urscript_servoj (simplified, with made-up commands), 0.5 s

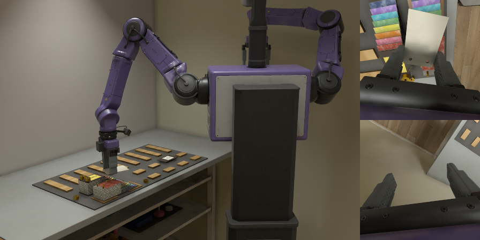R joints 143 19 60 82 102 113 -167, 483 -75 462, 0 0 -100, 0 100 0, 94. L joints 151 32 -70 130 63 -24 0, 131 543 102, 0 0 -100, -85 -52 0, 55. Torso joints 825. Base. Camera -1448 280 678, 97 -1 -24, -1 -100 -1
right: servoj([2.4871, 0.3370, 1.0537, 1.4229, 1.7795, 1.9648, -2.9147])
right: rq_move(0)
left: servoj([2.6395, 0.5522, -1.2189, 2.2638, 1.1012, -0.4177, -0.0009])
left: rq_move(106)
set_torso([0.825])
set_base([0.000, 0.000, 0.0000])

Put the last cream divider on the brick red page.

left: servoj([2.6753, 0.6835, -1.4125, 2.2012, 1.2026, -0.4760, 0.0974])
left: rq_move(127)
set_base([0.000, 0.000, 0.0001])
